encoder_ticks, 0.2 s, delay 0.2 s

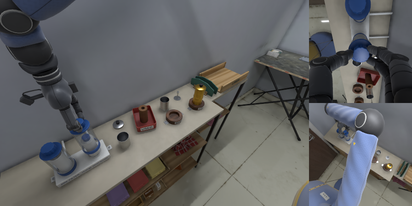R joints 117 -3 -121 88 -59 29 -166, 758 189 240, -1 -1 -100, 97 -23 -1, 30, tips 0 -28 176, 15 25 178, -15 25 177. Torso joints 783. Base. Camera 332 200 620, 55 -50 -68, -68 -73 -1
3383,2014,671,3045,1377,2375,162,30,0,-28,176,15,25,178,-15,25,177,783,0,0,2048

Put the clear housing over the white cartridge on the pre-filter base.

3357,2012,660,3048,1392,2346,169,16,0,2,162,15,0,168,-15,1,168,783,0,0,2048
